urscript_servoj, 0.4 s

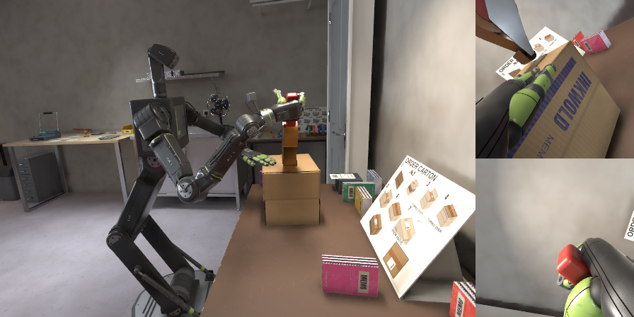R joints 31 24 9 106 60 -34 94, 591 -285 512, 46 71 54, 88 -45 -16, 62, tips 15 -36 106, 21 41 65, 5 40 65, -9 35 63, -21 41 66. L joints 56 27 -83 115 13 -48 53, 434 -88 160, 28 -31 -91, -60 68 -42, 32, tips 55 -104 75, 26 -146 94, 4 -156 99, -18 -147 95, -40 -124 84. Torso joints 465. Base. Camera 425 -1283 528, -6 97 -23, 100 4 -7
servoj([0.5333, 0.4114, 0.1634, 1.8562, 1.0397, -0.5969, 1.6486]) # right
rq_move(90) # right
set_thumb([0.015, -0.036, 0.106]) # right
set_index([0.021, 0.041, 0.065]) # right
set_middle([0.005, 0.040, 0.065]) # right
set_ring([-0.009, 0.035, 0.063]) # right
set_little([-0.021, 0.041, 0.066]) # right
servoj([0.9772, 0.4685, -1.4493, 2.0084, 0.2343, -0.8361, 0.9258]) # left
rq_move(169) # left
set_thumb([0.055, -0.104, 0.075]) # left
set_index([0.026, -0.146, 0.094]) # left
set_middle([0.004, -0.156, 0.099]) # left
set_ring([-0.018, -0.147, 0.095]) # left
set_little([-0.040, -0.124, 0.084]) # left
set_torso([0.465])
set_base([0.000, 0.000, 0.0000])

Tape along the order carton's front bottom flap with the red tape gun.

servoj([0.4999, 0.4107, 0.1713, 1.8524, 1.0688, -0.5747, 1.6314]) # right
rq_move(83) # right
set_index([0.022, 0.044, 0.061]) # right
set_middle([0.005, 0.043, 0.061]) # right
set_ring([-0.010, 0.038, 0.058]) # right
set_little([-0.019, 0.042, 0.064]) # right
servoj([0.9903, 0.4623, -1.4613, 1.9961, 0.2721, -0.8486, 0.9165]) # left
rq_move(180) # left
set_thumb([0.056, -0.104, 0.075]) # left
set_index([0.028, -0.144, 0.095]) # left
set_middle([0.004, -0.150, 0.106]) # left
set_ring([-0.018, -0.142, 0.100]) # left
set_little([-0.040, -0.122, 0.087]) # left
set_base([0.000, 0.000, 0.0002])
